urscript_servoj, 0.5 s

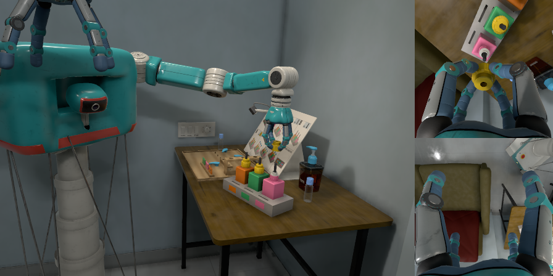R joints 111 63 -83 71 -68 106 123, 513 -319 1216, 0 0 -100, 0 100 0, 126, tips 0 -73 123, 72 0 123, 0 72 123, -72 0 123. L joints 71 41 -45 52 -111 99 162, 607 325 966, 0 -1 -100, -78 62 -1, 27, tips 0 19 122, 20 0 122, 0 -21 122, -21 0 122. Torso joints 458. Base. Camera 895 -562 1222, -51 82 -26, 84 53 3
servoj([1.9288, 1.1066, -1.4400, 1.2378, -1.1849, 1.8482, 2.1447]) # right
rq_move(0) # right
set_thumb([0.000, -0.073, 0.123]) # right
set_index([0.072, 0.000, 0.123]) # right
set_middle([0.000, 0.072, 0.123]) # right
set_ring([-0.072, 0.000, 0.123]) # right
servoj([1.2445, 0.7078, -0.7850, 0.9140, -1.9352, 1.7357, 2.8271]) # left
rq_move(201) # left
set_thumb([0.000, 0.019, 0.122]) # left
set_index([0.020, 0.000, 0.122]) # left
set_middle([0.000, -0.021, 0.122]) # left
set_ring([-0.021, 0.000, 0.122]) # left
set_torso([0.458])
set_base([0.000, 0.000, 0.0000])

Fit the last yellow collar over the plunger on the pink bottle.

servoj([1.9293, 1.1063, -1.4400, 1.2383, -1.1848, 1.8484, 2.1457]) # right
servoj([1.2283, 0.6916, -0.7967, 0.8813, -1.9426, 1.7079, 2.8076]) # left
rq_move(231) # left
set_thumb([0.000, -0.001, 0.111]) # left
set_index([-0.009, 0.000, 0.104]) # left
set_middle([0.000, 0.009, 0.104]) # left
set_ring([0.009, 0.000, 0.104]) # left
set_base([0.000, 0.000, 0.0002])
